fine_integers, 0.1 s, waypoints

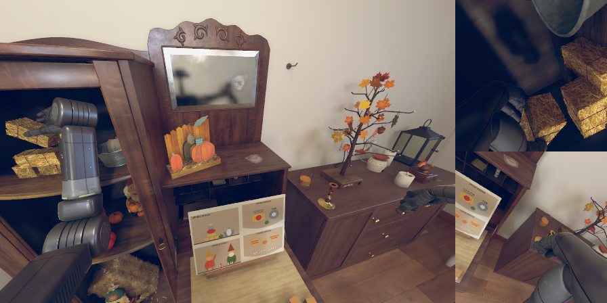R 314 -398 487, 0 0 -100, 99 14 0, 96, tips 15 -12 123, 21 106 124, 4 106 125, -13 107 122, -28 104 102. L 490 615 617, -25 94 -25, -97 -25 2, 46, tips 15 -16 124, 21 -77 126, 4 -77 126, -12 -73 122, -27 -73 110. Base. Camera 83 6 768, 89 6 -45, 7 -100 0
31402,-39767,48678,-20633,-23655,-19,9600,1494,-1205,12306,2111,10566,12423,395,10633,12532,-1254,10669,12162,-2814,10437,10222,48952,61464,61674,-15941,12527,12566,4574,1518,-1618,12440,2138,-7669,12568,406,-7715,12569,-1237,-7281,12157,-2696,-7322,10956,0,0,0

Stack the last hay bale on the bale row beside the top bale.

31326,-39820,48678,-20653,-23674,-21,9600,1492,-1200,12307,2113,10562,12425,393,10631,12533,-1256,10665,12164,-2815,10434,10224,51907,63417,61111,-17468,13001,12095,3163,1629,-3093,12232,2119,-6809,12472,415,-7148,12449,-1152,-7096,12073,-2702,-7305,10955,-9,2,2
